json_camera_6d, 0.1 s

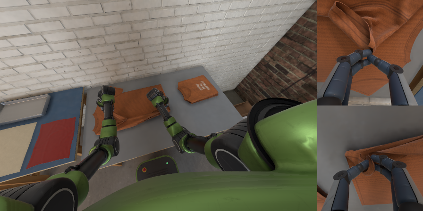R 33 28 915, -1 52 86, -97 22 -14, 1, tips 0 -8 142, 12 9 144, -12 10 144. L -400 40 870, 0 51 86, -96 22 -14, 0, tips 0 2 141, 12 -5 144, -12 -3 143. Base. Head -15 58. Camera 855, 0 -53 -85
{"right": {"position": [0.033, 0.028, 0.915], "rotation": [0.260, 0.827, -0.498, -0.966, 0.220, -0.139], "gripper": 0.001, "thumb": [0.000, -0.008, 0.142], "index": [0.012, 0.009, 0.144], "middle": [-0.012, 0.010, 0.144]}, "left": {"position": [-0.400, 0.040, 0.870], "rotation": [0.263, 0.830, -0.493, -0.965, 0.224, -0.139], "gripper": 0.000, "thumb": [0.000, 0.002, 0.141], "index": [0.012, -0.005, 0.144], "middle": [-0.012, -0.003, 0.143]}, "base": [0.000, 0.000, 0.000], "head": [-0.260, 1.013]}

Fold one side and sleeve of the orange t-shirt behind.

{"right": {"position": [0.032, 0.026, 0.925], "rotation": [0.260, 0.818, -0.513, -0.966, 0.218, -0.142], "gripper": 0.000, "thumb": [0.000, 0.008, 0.133], "index": [0.012, -0.003, 0.139], "middle": [-0.012, -0.003, 0.139]}, "left": {"position": [-0.403, 0.037, 0.893], "rotation": [0.263, 0.823, -0.504, -0.965, 0.224, -0.137], "gripper": 0.000, "thumb": [0.000, -0.012, 0.133], "index": [0.012, 0.008, 0.138], "middle": [-0.012, 0.008, 0.137]}, "base": [0.000, 0.000, 0.000], "head": [-0.260, 1.013]}
